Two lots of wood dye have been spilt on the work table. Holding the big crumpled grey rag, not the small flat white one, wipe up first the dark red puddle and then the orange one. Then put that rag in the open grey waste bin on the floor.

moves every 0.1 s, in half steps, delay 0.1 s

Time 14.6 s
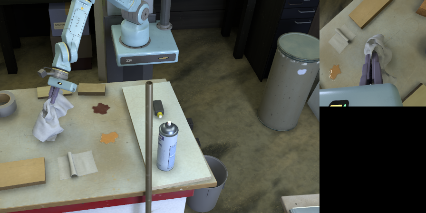C543 R413760535476567430405500532002e447679634

R569442540496494502500
R581462546496492502500e588446532
R585480551496494502500e596454526
R586490553496494502500
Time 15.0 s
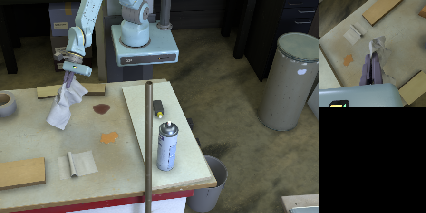C543 R430751545479565427404500527002e464667642

R586492553494494502500
R583494552496494502500
R577496548496496502500
R557498537
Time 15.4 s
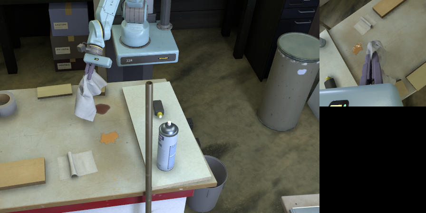C543 R448749556482562424403500523002e482661648

R540498522498498501500
R517500510
R505500502
hold
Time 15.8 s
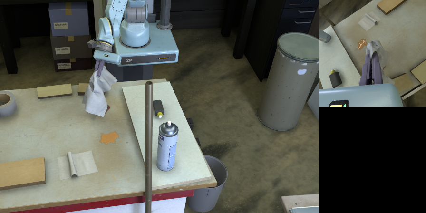C543 R453749560482561423403500523002e487660651

R500500500
hold
hold
hold
